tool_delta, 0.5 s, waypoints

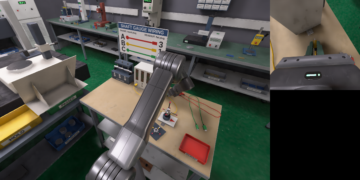R 252 664 749, -35 79 50, 82 0 57, 12. Base. Camera 681, 0 64 77, 100 0 0

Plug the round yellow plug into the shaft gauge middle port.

R620491368471498538488 B500500500
